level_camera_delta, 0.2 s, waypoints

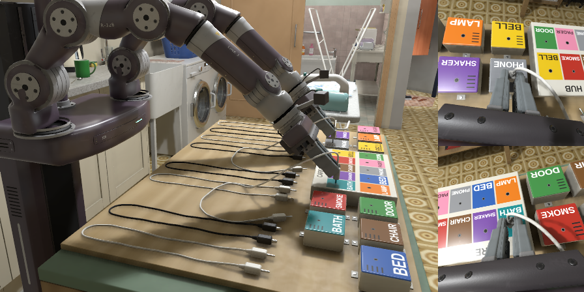R 241 310 760, 67 70 -24, -33 0 -94, 12. L 314 309 1040, 63 70 -33, -46 0 -89, 12. Base. Camera 390, 0 32 95, 100 0 0

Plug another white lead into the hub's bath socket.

R500503501500500500488 L499506501500500501488 B500500500
